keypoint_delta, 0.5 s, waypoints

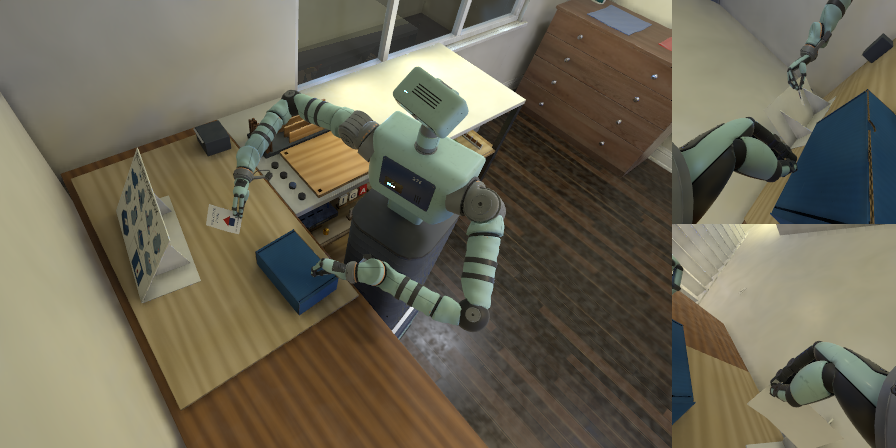R -223 1036 816, -7 77 -63, -10 -64 -76, 0, tips 13 35 104, 18 43 105, 3 44 105. L 33 1110 655, -56 82 10, 81 57 -14, 0, tips 12 -35 104, 18 -43 105, 3 -41 105. Base. Camera 2050, 7 79 61, 100 -9 0

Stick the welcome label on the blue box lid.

R546518475564485489572483491t504511496i499492496m500496498 L500500501t500497499i500502499m500500499 B500500500
